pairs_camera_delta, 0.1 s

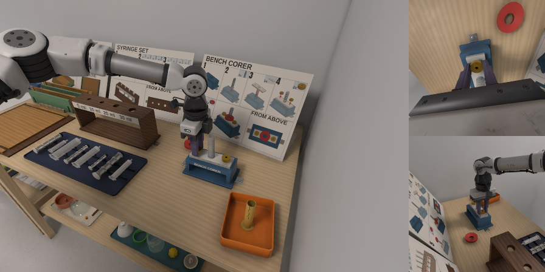R -21 39 686, 2 80 60, 39 -56 73, 27. Base. Camera 529, -1 -80 -60

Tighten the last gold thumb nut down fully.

position x=+0 y=+0 z=+0 rotation rx=+0.2 ry=-0.6 rz=-0.2 grip=-7
